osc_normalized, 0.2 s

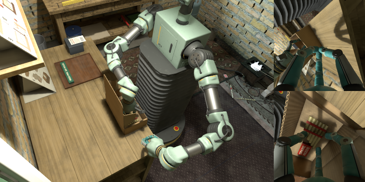R 431 173 862, 1 0 -100, 100 -1 1, 54, tips 0 -45 147, 27 10 147, -28 13 147. L 423 371 892, -2 -71 -71, 1 71 -71, 0, tips 0 6 146, 6 -5 147, -7 -5 147. Base. Camera 732 675 1860, -35 -50 -79, -87 49 7

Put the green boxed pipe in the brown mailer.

[-0.015, -0.024, 0.168, 0.000, 0.000, 0.000, 0.23, 0.000, -0.009, -0.005, 0.000, 0.000, 0.000, 0.000, 0.000, 0.000, 0.000, 0.000, 0.000, 0.000, 0.000, 0.000, 1.00, 0.000, 0.000, 0.000, 0.000, 0.000, 0.000, 0.000, 0.000, 0.000, 0.000, 0.000, 0.000]
